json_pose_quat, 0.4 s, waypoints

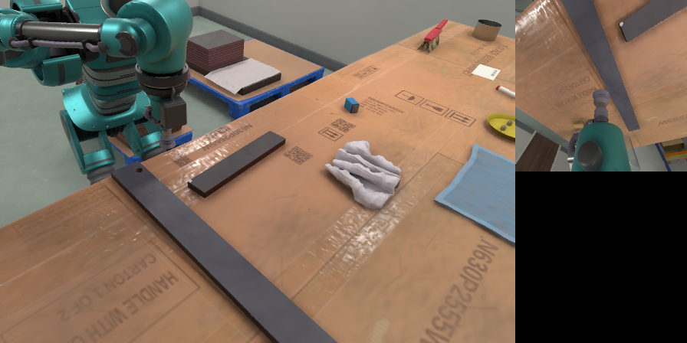R 515 -139 178, -1 0 -100, 12 99 0, 40. Camera 953 -362 522, -56 54 -63, 64 77 9
{"arm": {"position": [0.515, -0.139, 0.178], "rotation": [0.004, -0.059, -0.998, 0.000], "gripper": 0.040}}

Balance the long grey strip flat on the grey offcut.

{"arm": {"position": [0.628, -0.124, 0.067], "rotation": [-0.001, -0.130, -0.992, -0.001]}}
